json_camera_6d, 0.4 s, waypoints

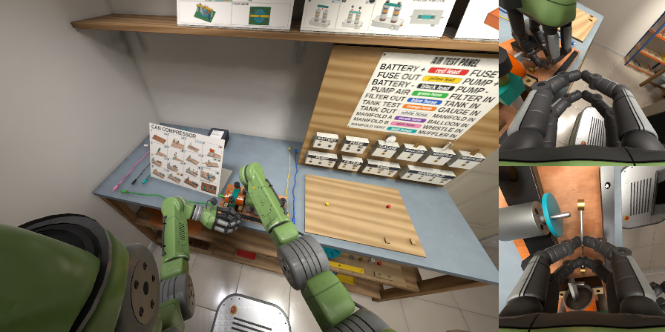R 35 202 806, 10 68 73, -39 70 -60, 0, tips 18 -7 146, 18 8 146, -18 5 145, -18 -4 144. L -53 236 721, 92 31 24, 5 50 -86, 0, tips 18 5 146, 18 -8 146, -18 -7 146, -18 6 146. Base. Camera 771, 0 -67 -74
{"right": {"position": [0.035, 0.202, 0.806], "rotation": [0.913, 0.226, -0.339, -0.394, 0.700, -0.596], "gripper": 0.000, "thumb": [0.018, -0.007, 0.146], "index": [0.018, 0.008, 0.146], "middle": [-0.018, 0.005, 0.145], "ring": [-0.018, -0.004, 0.144]}, "left": {"position": [-0.053, 0.236, 0.721], "rotation": [0.386, -0.806, -0.449, 0.051, 0.505, -0.862], "gripper": 0.000, "thumb": [0.018, 0.005, 0.146], "index": [0.018, -0.008, 0.146], "middle": [-0.018, -0.007, 0.146], "ring": [-0.018, 0.006, 0.146]}, "base": [0.000, 0.000, 0.000]}

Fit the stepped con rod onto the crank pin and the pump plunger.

{"right": {"position": [0.031, 0.195, 0.786], "rotation": [0.927, 0.134, -0.350, -0.349, 0.652, -0.673], "gripper": 0.000, "thumb": [0.018, 0.002, 0.142], "index": [0.018, -0.005, 0.139], "middle": [-0.018, -0.005, 0.140], "ring": [-0.018, 0.006, 0.140]}, "left": {"position": [-0.052, 0.236, 0.720], "rotation": [0.386, -0.803, -0.453, 0.050, 0.509, -0.859], "gripper": 0.000, "thumb": [0.018, 0.002, 0.145], "index": [0.018, -0.005, 0.145], "middle": [-0.018, -0.003, 0.144], "ring": [-0.018, 0.003, 0.144]}, "base": [0.000, 0.000, 0.000]}
